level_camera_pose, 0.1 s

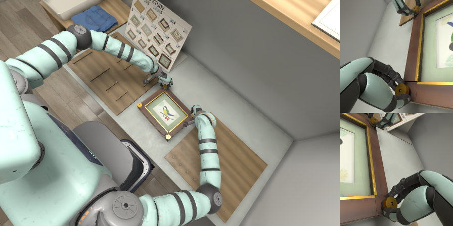R 200 813 298, 0 100 -1, 7 1 100, 16, tips 12 25 104, 21 54 105, 4 54 105. L 41 814 474, -1 100 0, -100 -1 8, 16, tips 14 -25 104, 20 -54 105, 5 -54 105. Base. Camera 871, 8 93 35, 100 -8 0
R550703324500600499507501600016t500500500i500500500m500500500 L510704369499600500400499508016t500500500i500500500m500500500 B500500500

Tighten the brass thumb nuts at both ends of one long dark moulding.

R550703325500600500538500593001t502516495i498492498m500493497 L510704369499600500408499539001t498487496i498507498m500508497
